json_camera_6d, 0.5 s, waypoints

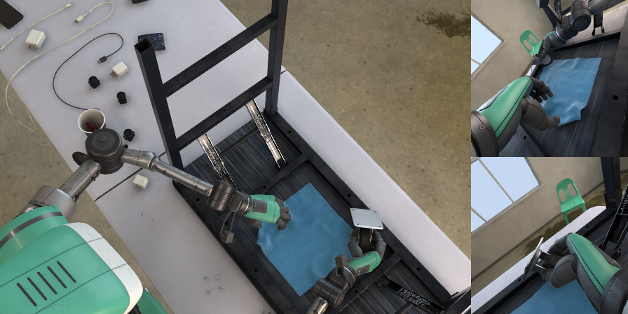R 359 210 1572, 9 -68 73, 100 8 -5, 32, tips 14 22 124, 18 69 125, 4 69 125, -13 68 122, -28 64 109. L 96 190 1585, 16 42 89, -99 2 17, 45, tips 15 -16 124, 21 -75 126, 4 -76 125, -12 -76 121, -28 -78 109. Camera 2340, -2 -41 -91
{"right": {"position": [0.359, 0.210, 1.572], "rotation": [0.021, -0.731, -0.682, 0.996, 0.077, -0.052], "gripper": 0.032, "thumb": [0.014, 0.022, 0.124], "index": [0.018, 0.069, 0.125], "middle": [0.004, 0.069, 0.125], "ring": [-0.013, 0.068, 0.122], "little": [-0.028, 0.064, 0.109]}, "left": {"position": [0.096, 0.190, 1.585], "rotation": [-0.049, 0.908, -0.417, -0.985, 0.024, 0.169], "gripper": 0.045, "thumb": [0.015, -0.016, 0.124], "index": [0.021, -0.075, 0.126], "middle": [0.004, -0.076, 0.125], "ring": [-0.012, -0.076, 0.121], "little": [-0.028, -0.078, 0.109]}}

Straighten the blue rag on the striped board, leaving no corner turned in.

{"right": {"position": [0.359, 0.210, 1.572], "rotation": [0.020, -0.731, -0.682, 0.996, 0.077, -0.053], "gripper": 0.017, "thumb": [0.017, 0.069, 0.102], "index": [0.020, 0.041, 0.114], "middle": [0.005, 0.054, 0.119], "ring": [-0.012, 0.060, 0.119], "little": [-0.027, 0.064, 0.109]}, "left": {"position": [0.084, 0.187, 1.582], "rotation": [-0.028, 0.911, -0.412, -0.997, 0.001, 0.071], "gripper": 0.034, "thumb": [0.015, -0.021, 0.124], "index": [0.021, -0.072, 0.125], "middle": [0.004, -0.072, 0.125], "ring": [-0.012, -0.074, 0.121], "little": [-0.027, -0.075, 0.109]}}
